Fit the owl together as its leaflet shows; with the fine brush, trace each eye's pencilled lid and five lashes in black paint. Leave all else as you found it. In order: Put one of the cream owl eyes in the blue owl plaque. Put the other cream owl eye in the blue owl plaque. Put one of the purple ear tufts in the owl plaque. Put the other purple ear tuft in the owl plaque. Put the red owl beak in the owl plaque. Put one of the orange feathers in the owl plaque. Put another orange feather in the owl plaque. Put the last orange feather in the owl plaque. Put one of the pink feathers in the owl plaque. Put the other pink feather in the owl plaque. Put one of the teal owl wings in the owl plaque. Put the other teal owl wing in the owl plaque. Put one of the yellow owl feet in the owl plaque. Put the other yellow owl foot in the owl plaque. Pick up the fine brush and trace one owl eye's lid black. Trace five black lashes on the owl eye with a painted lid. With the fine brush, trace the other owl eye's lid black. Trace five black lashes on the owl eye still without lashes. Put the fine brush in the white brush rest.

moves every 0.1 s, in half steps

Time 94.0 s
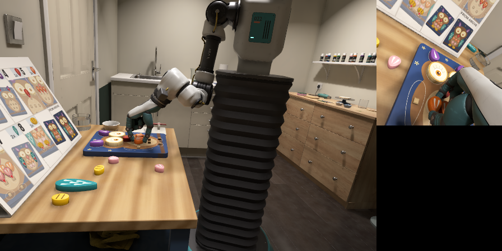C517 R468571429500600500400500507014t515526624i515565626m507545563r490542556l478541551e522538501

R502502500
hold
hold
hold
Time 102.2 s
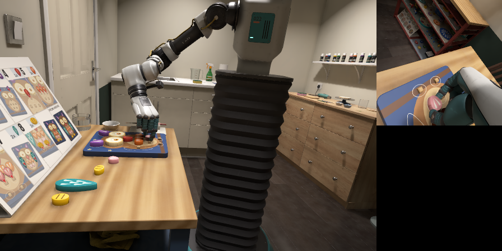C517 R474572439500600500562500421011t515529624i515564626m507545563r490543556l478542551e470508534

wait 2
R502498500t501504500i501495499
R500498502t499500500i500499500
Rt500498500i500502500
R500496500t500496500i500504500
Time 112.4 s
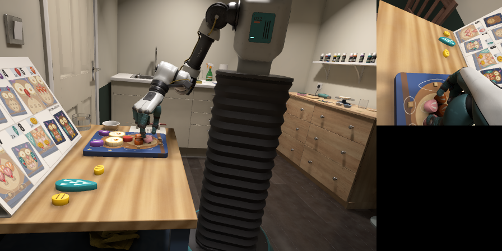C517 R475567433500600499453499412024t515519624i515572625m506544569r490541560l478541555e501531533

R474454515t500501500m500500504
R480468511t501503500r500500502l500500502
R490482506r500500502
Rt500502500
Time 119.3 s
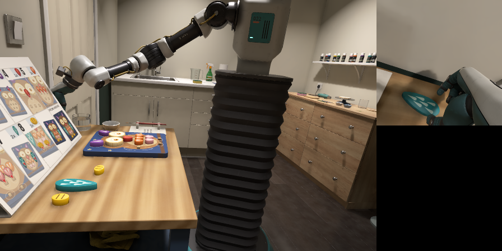C517 R378569463498599486401500512024t515519624i515574626m506543575r490540566l479539559e464504520

R502522500500498500500
R502530498
R502528500
R502520500
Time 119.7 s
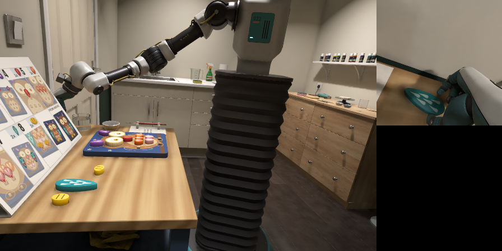C517 R378574463499599486401500511024t515519624i515574626m506543575r490540566l479539559e466507516

R504514500
R504504500
hold
hold
hold
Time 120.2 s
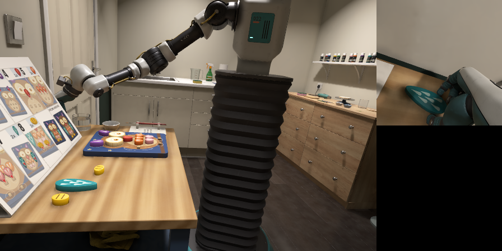C517 R378577463499599486401500511024t515519624i515574626m506543575r490540566l479539559e467509515

Rt500505500i500494500
hold
Rt500505500i500494500
Rt500504500i500494500
Rt500502499i500496499
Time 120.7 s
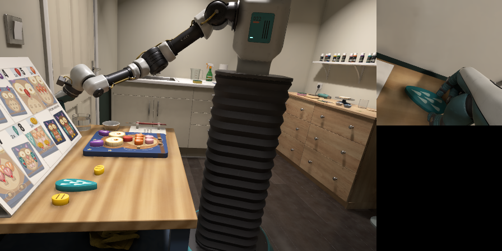C517 R378577463499599486401500511017t515524625i515569626m506543575r490540566l479539559e467509515

Rt501506499i501493498m500500497r500500498l500501499
R502484500t501508498i501492497r500500497l501500497
R502460500t501509498i501492498m500500497r500500497l501501497
R504436500504492500500m500500497r500500497
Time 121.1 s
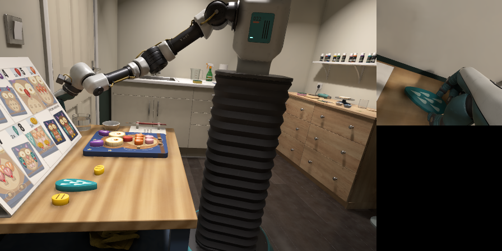C517 R378574463499599486401500511016t515524624i515567625m506544572r490540563l479539557e466507517

R506420496512482498500m500500497r500500497l500500498
R510420492524466495500t500509498i501491498m500500497r500500497l500500498
R516436490534454491500m500500497r500500497l500500498
R522450491538444487500m500500497r500501497l500501498
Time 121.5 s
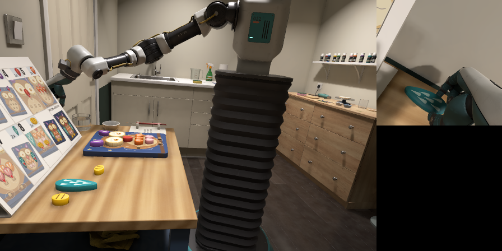C517 R379560462503600501401503490016t515524624i515567625m506544568r490540560l479540554e460498522

R528460493536440483500m500500497l500501498
R532466495533440479500
R538472499529440477500m500501497r500501498l500501498
R544476499525438475500
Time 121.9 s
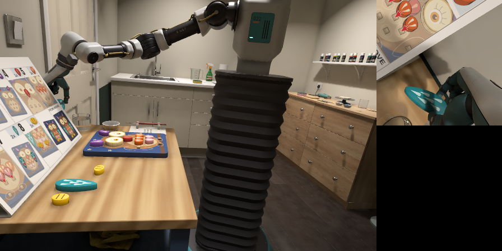C517 R385554462510596525412520457016t515524624i515567625m506544565r490541558l478541552e457493519

R548480499521436475500
R552484497515434472500r499502499
R556490496511436470500
R560494492507434470500
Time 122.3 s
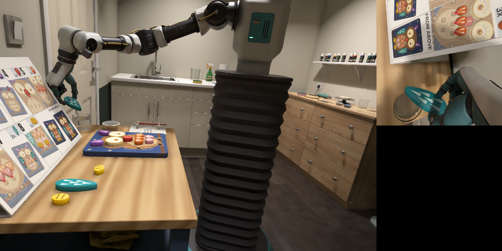C517 R396551462511589544449543425017t515524624i515567625m506545563r490543556l478542551e456490519

R562498490503436470500
R564500488497434470500
R566502486493436470500
R571504482489436472500
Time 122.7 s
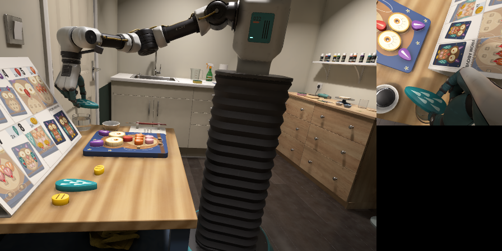C517 R408551459508588548497548412017t515524624i515567625m506545563r490543556l478542551e456490517

R573508480485436472500
R575512476479438473500
R579516472475438473500
R583520468473438475500
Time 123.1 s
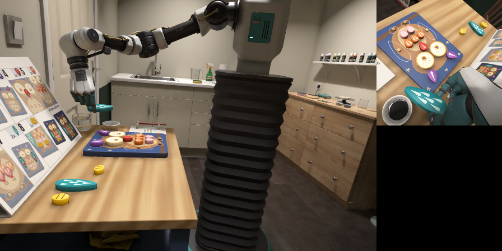C517 R423554454506592538544532416017t515524624i515567625m506545563r490543556l478542551e457493516

R587524462471440477500
R587528458468444481500
R585530456468450485500
R569528462472460491500
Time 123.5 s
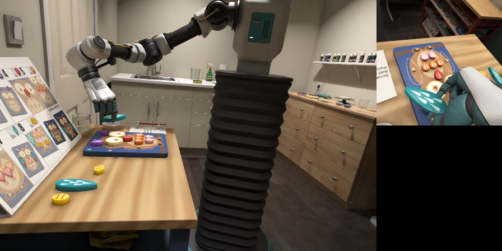C517 R440561445507598520577508437017t515524624i515567625m506545563r490543556l478542551e461501512

R549518473480474495500
R528508485490486498500
R514502494496494498500
hold
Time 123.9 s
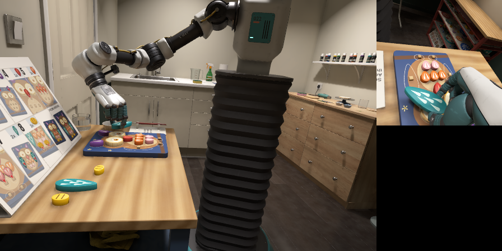C517 R447564441507599512585500447017t515524624i515567625m506545563r490543556l478542551e464505510

hold
hold
B503501497
B510506488
B521511475
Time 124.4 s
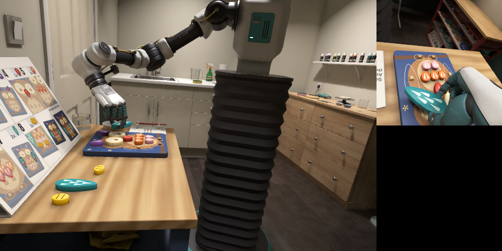C517 R446564442508599511584500446017t515524624i515567625m506545563r490543556l478542551e465505510

B532516462
R504498492 B541520452
B545523447
B546523446
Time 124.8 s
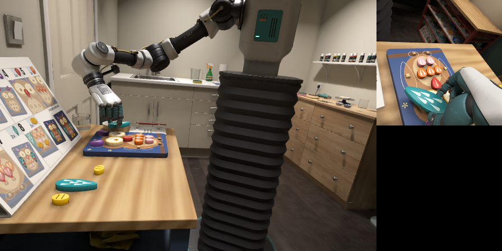C517 R444564441509599511577500436017t515524624i515567625m506545563r490543556l478542551e470505507

B544522448
B538519454
B529515465
B519509477
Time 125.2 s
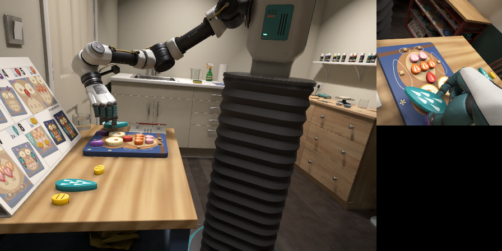C517 R440564441510599510568500426017t515524624i515567625m506545563r490543556l478542551e476505504

B509505489
B508507488
B516517475
B528528457
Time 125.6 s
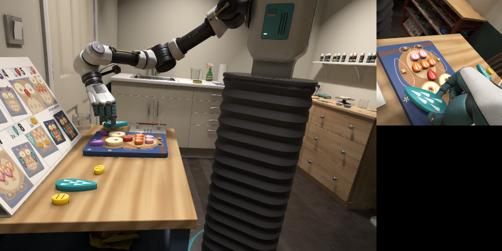C517 R439564445511599508564499423017t515524624i515567625m506545563r490543556l478542551e478505504

B537536444
B543540438
B543540438
B539536444
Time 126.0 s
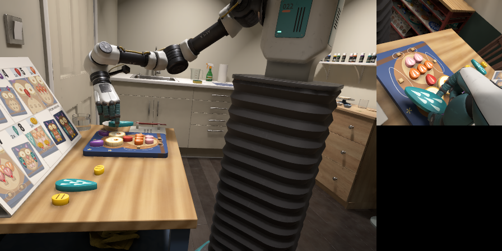C517 R444564444512599507550500413017t515524624i515567625m506545563r490543556l478542551e491505498

B529528456
B519518471
B508508486
B506509487
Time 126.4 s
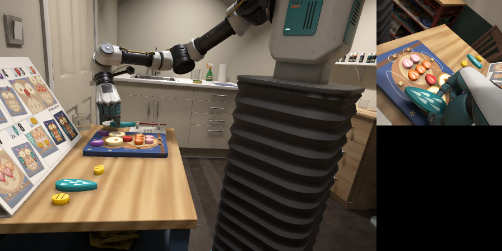C517 R445564446513599506542500409017t515524624i515567625m506545563r490543556l478542551e498505495

B511521474
B520536457
B527546444
B530551440
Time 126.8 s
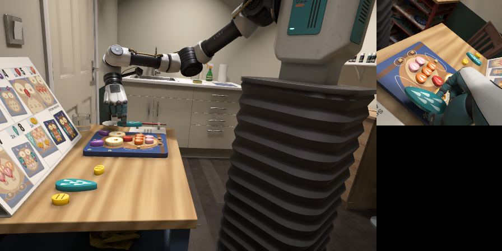C517 R451564449513599504532500405017t515524624i515567625m506545563r490543556l478542551e509505491

B531552438
B528546445
B521535456
B513522472
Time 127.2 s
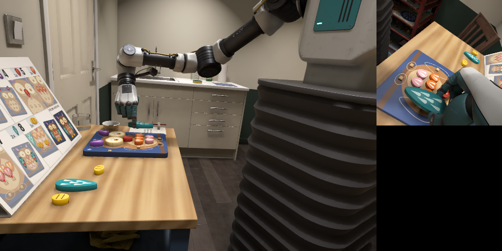C517 R461564447514599503517501401017t515524624i515567625m506545563r490543556l478542551e524505481

hold
hold
hold
hold
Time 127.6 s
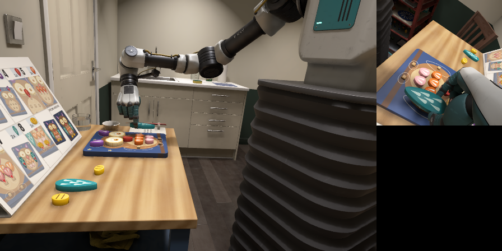C517 R461565450514599502515500401017t515524624i515567625m506545563r490543556l478542551e526505480

hold
hold
hold
hold
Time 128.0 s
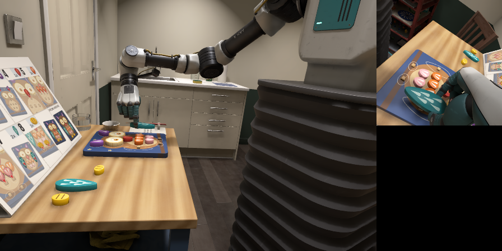C517 R461564448514599502515500401017t515524624i515567625m506545563r490543556l478542551e526505480

hold
hold
R498508500
R496518500
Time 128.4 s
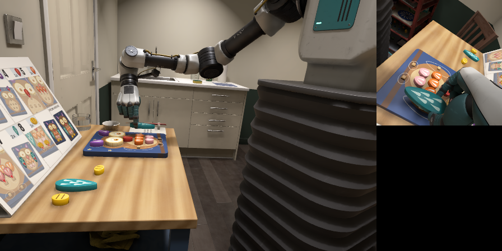C517 R461565449514599502515500401017t515524624i515567625m506545563r490543556l478542551e525505480

R496520498500502500500
R498514500
R500506500
R500500500
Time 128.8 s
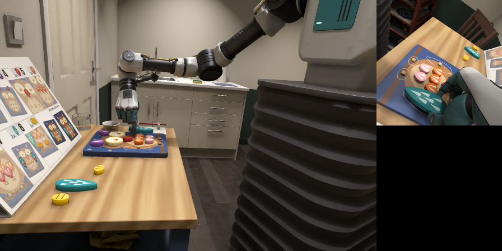C517 R460569449514599502514500401017t515524624i515567625m506545563r490543556l478542551e525507477

hold
hold
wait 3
R504498500
hold
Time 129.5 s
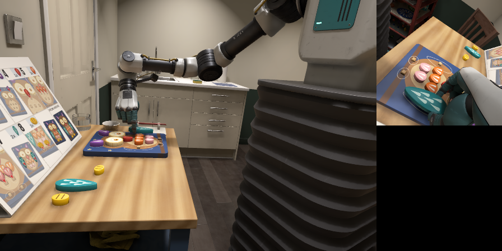C517 R460569449514599502514500401017t515524624i515567625m506545563r490543556l478542551e525507477

hold
hold
R498500498502500494500
R496504496502498488500
R498506494502498488500
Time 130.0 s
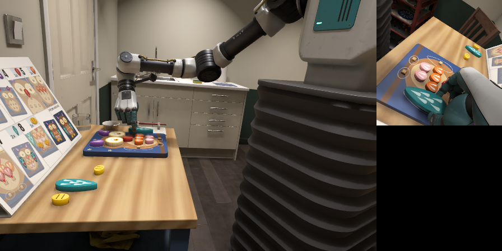C517 R460570449518598503514500401017t515524624i515567625m506545563r490543556l478542551e522508473

R500504496
R502504498
R502502502
R502500498
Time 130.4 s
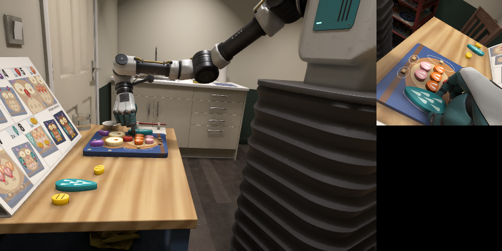C517 R459571449520598504515501401016t515524624i515567625m506545563r490543556l478542551e521509470

R502500496
R502502496
R502502500
R502500500
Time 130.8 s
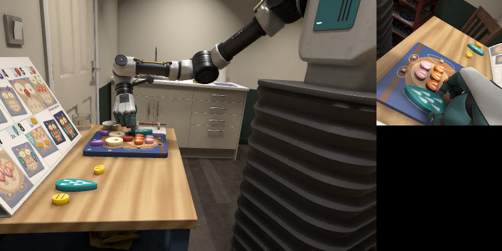C517 R459572449520598504515501401016t515525624i515567625m506545563r490543556l478542551e520509469

R502500498
hold
hold
R502498498
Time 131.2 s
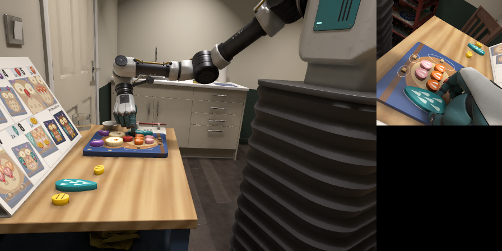C517 R459572449520598504515501401016t515525624i515567625m506545563r490543556l478542551e520509469

hold
hold
R502498500t500504499i500496499
Rt500501500i500500501
Rt500498500i500502500
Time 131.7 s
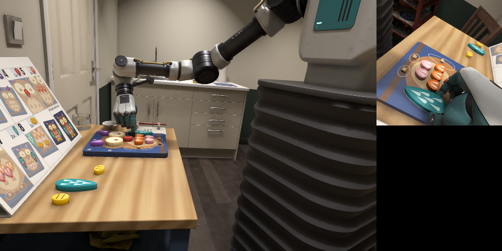C517 R459572449520598504515501401018t515524624i515568626m506545563r490543556l478542551e520509469

R502494500t500497500i500503500
R502476498
R502458490500500502500
R499456462500500504500i500502500m500499505r500498504l500499504
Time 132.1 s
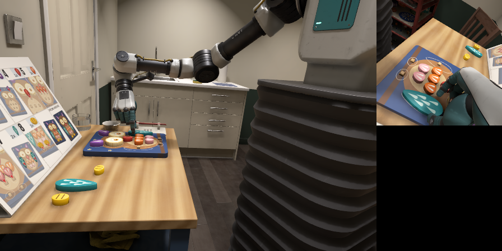C517 R459569449520598503515501401021t515521624i515571626m506545563r490543556l478542551e521508471

R496470432500502504500m500498507r500499503l500499503
R493484406498502506500m500499508r500498506l501498506
R489492394498502508500m500500506r500499504l501500503
R489496392500502508500m500501504r500500504l500500503
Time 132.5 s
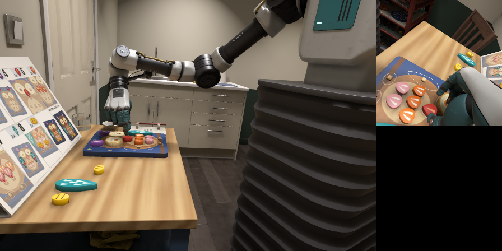C517 R457565432516599502514500401022t515521624i515573626m506543572r490541562l478540556e521513466

R489496392500504508500r500500502l500500502
R491496392498504508500r500500502
R491496392498502508500m500500501r500500502
R489496394500502508500r500500502l501500501
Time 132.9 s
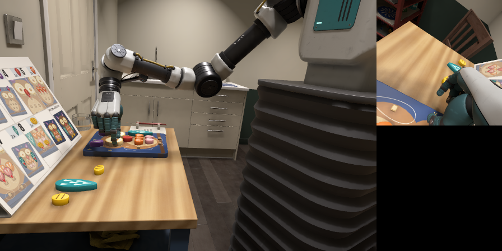C517 R455565410511599501511500401022t515521624i515573626m506544574r490541565l478540558e521519450

R489496394500502508500
R491496394500504508500r500499501
R491496392498504508500l500499501
R491496392498502508500
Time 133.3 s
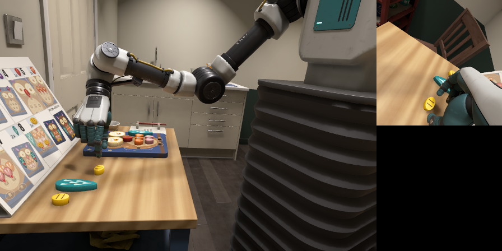C517 R452565385505600500509500400022t515521624i515573626m507543574r490540566l478539560e520522432

R491496394500502510500
R491500404500502508500
R492504420500502506500
R497512450500502504500
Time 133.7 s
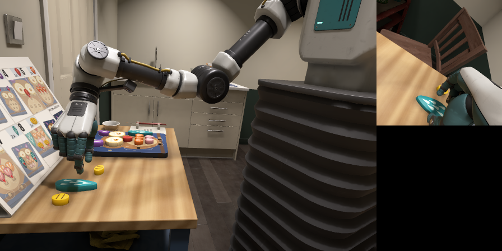C517 R450566367501600500508500400022t515521624i515573626m507543574r490540566l478539560e520519415

R501516478
R502512496
R502502500498500502500
hold
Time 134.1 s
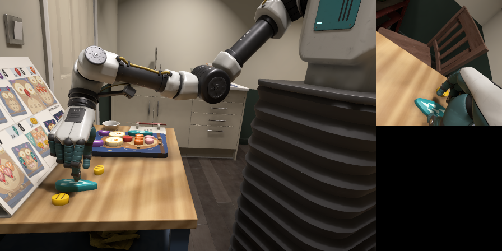C517 R450569366500600500507500400022t515521624i515573626m507543574r490540566l478539560e520519413

hold
hold
R504514498500498500500t500502500i500496499l501500499
R506532498t501506499i501492498m500500498r500500497l501501498
R506538498t500501500i500498500m499500500r500500499l500501500
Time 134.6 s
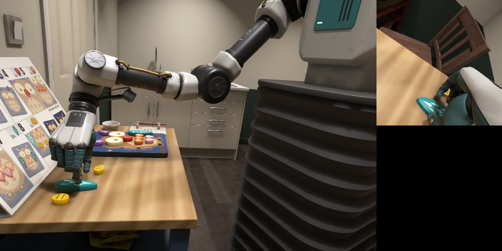C517 R450572365500600500508500400018t515523624i515569625m507543574r490540565l479539559e520519413

R504530498t500498501i500503501m500500501r500500501l500500501
hold
R502504500
hold
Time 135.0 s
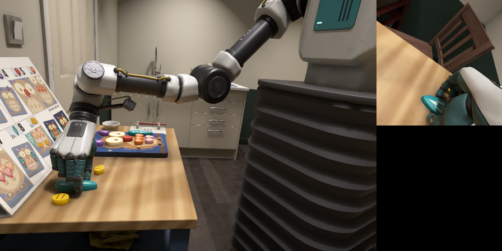C517 R450577365500600500508500400021t515521625i515572625m506543574r490540566l479539560e520519412

hold
hold
Rt500507500i500495500
hold
Rt500506500i500495500
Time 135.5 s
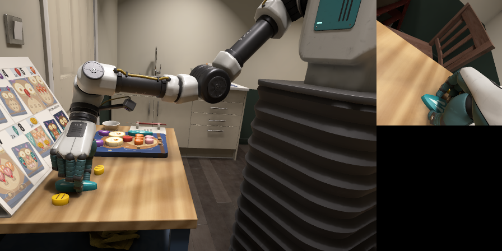C517 R450577365500600500508500400014t515527625i516568626m507543574r490540566l479539560e520519412

Rt500506500i500495500
Rt500502499i500498499
Rt500505498i500494498m500500498r500500498l500500498
R504484498t500506498m500500497r500500497l501500497
